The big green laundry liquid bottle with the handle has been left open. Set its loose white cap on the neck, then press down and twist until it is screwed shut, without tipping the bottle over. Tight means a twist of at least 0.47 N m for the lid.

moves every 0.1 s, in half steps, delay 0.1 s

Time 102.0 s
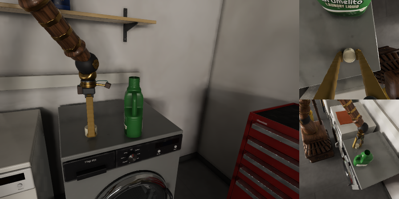C520 R435613436500600500535500406057

hold
hold
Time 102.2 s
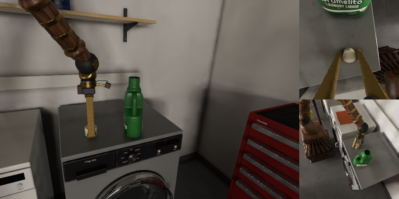C520 R435613436500600500535500406057

R500474500
R500446500
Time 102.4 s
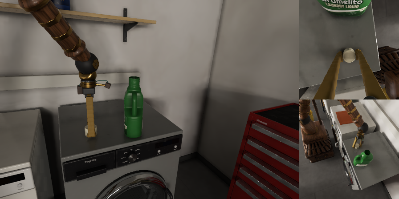C520 R435613436500600500535500406056

R500416500
R500396498
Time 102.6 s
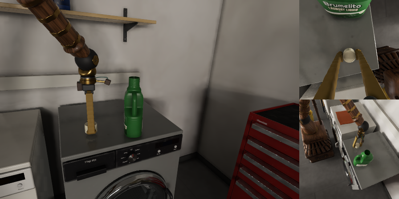C520 R435605436500600501535501406056

R500386500
R500388500
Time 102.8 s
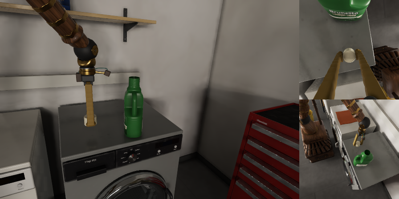C520 R435593436500600501535501406056

R500386500
R502386500
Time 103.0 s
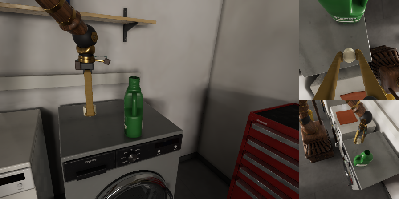C520 R435580436500600501535501406056

R506388501
R512390503
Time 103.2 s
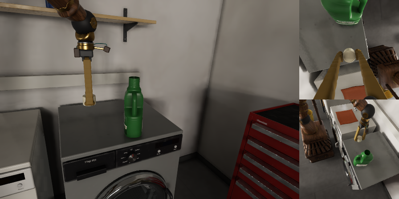C520 R436567436500600501535501406056

R527394507
R544402513
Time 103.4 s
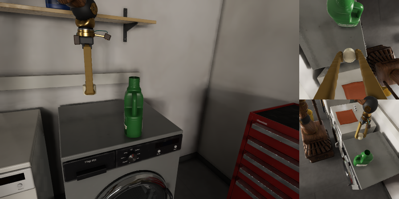C520 R438555436500600501535501406056

R567416521
R585434525
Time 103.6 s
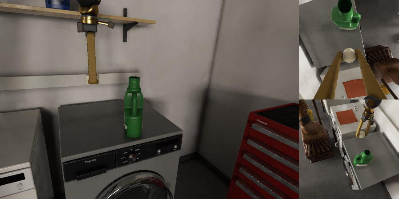C520 R443544438500600501535501406056

R598458527
R604476531
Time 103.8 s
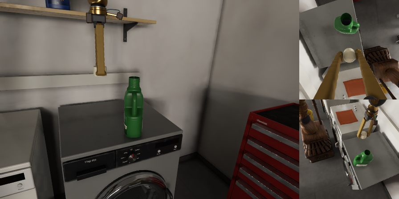C520 R453537440499600500535501406056

R598492529
R585500525
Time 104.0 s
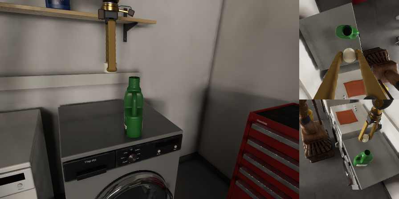C520 R465535444499600500535501406056

R562502517
R542502511
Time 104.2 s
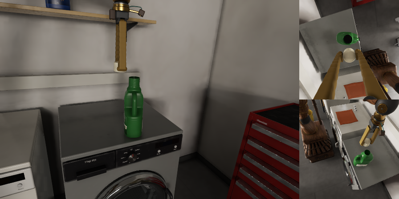C520 R473535446499600500535500406056

R523500507
R510502503
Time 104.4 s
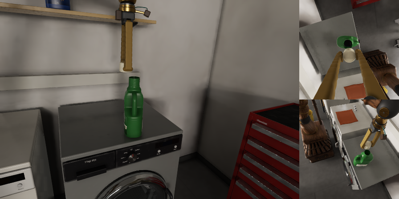C520 R477535447500600500535500406056

hold
hold
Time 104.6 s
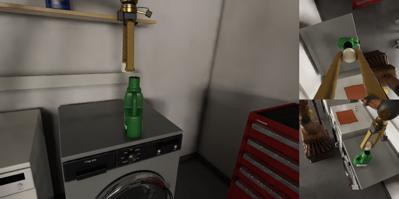C520 R478535447500600500535500406056

hold
R509502505
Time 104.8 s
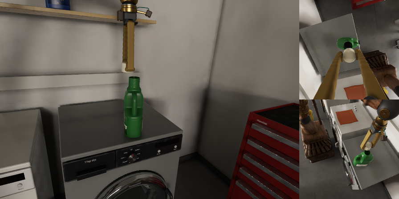C520 R478535447500600500535500406056

R521504508
R532510513
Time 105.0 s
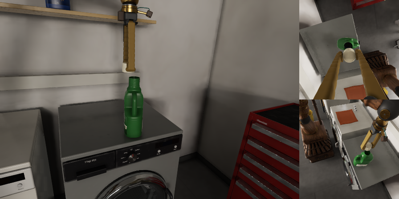C520 R480536448500600500535500406056

R534516514
R523524511
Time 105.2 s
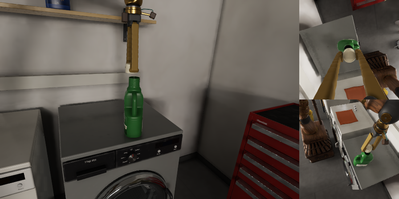C520 R484538450500600500535500406056

R513526505
R504520502
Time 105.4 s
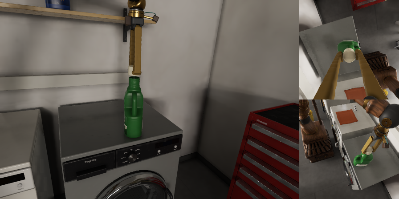C520 R485541450500600500535500406056

R502516500
R500516500
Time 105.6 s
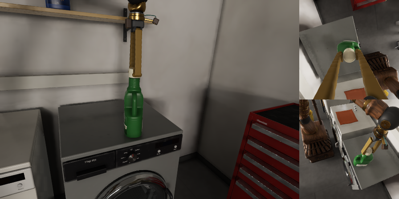C520 R486543450500600500535500406056

R500520498
R500530500
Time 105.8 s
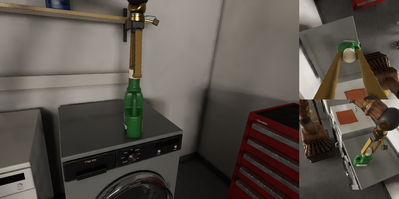C520 R485543450499600501535501406056

R500542500
R500540498
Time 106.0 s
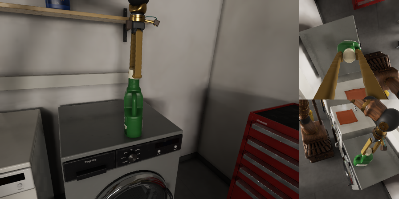C520 R486547451499600501535501406057

hold
hold
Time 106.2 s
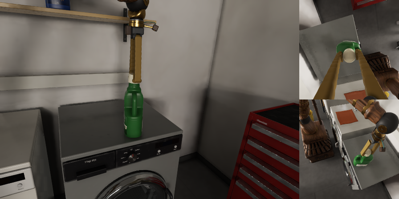C520 R485548450500600500535500406056

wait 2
R500500500
R500506500
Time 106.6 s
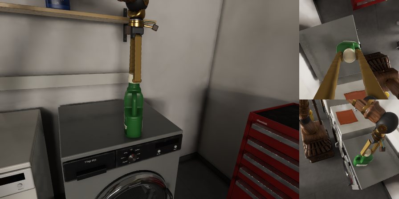C520 R485548450500600500535500406056

R500510500500502500500
R500512500500508500500
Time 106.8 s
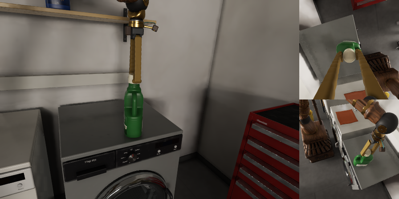C520 R485550450500600500534500406056

R500512500500518500500
R500514500500536500500
